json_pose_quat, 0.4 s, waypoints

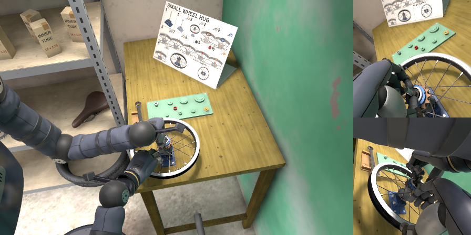R 404 165 115, 18 29 -94, 50 80 34, 40, tips 15 20 124, 21 75 125, 4 74 126, -12 75 122, -27 77 109. L 475 263 111, 15 0 -99, -12 -99 -1, 6, tips 18 -31 107, 18 -61 109, 7 -44 74, -10 -40 66, -22 -39 59. Base. Camera 475 -289 897, 6 63 -77, 98 -17 -6
{"right": {"position": [0.404, 0.165, 0.115], "rotation": [0.047, 0.273, 0.946, 0.167], "gripper": 0.040, "thumb": [0.015, 0.020, 0.124], "index": [0.021, 0.075, 0.125], "middle": [0.004, 0.074, 0.126], "ring": [-0.012, 0.075, 0.122], "little": [-0.027, 0.077, 0.109]}, "left": {"position": [0.475, 0.263, 0.111], "rotation": [0.003, -0.995, 0.061, -0.073], "gripper": 0.006, "thumb": [0.018, -0.031, 0.107], "index": [0.018, -0.061, 0.109], "middle": [0.007, -0.044, 0.074], "ring": [-0.010, -0.040, 0.066], "little": [-0.022, -0.039, 0.059]}, "base": [0.000, 0.000, 0.000]}

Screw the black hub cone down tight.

{"right": {"thumb": [0.015, 0.019, 0.124], "middle": [0.004, 0.074, 0.125], "ring": [-0.012, 0.074, 0.121]}, "left": {"position": [0.476, 0.264, 0.111], "rotation": [-0.012, -0.960, 0.271, -0.071], "gripper": 0.000, "thumb": [0.019, -0.043, 0.100], "index": [0.021, -0.048, 0.101], "middle": [0.007, -0.044, 0.071], "ring": [-0.010, -0.040, 0.063], "little": [-0.021, -0.040, 0.057]}}
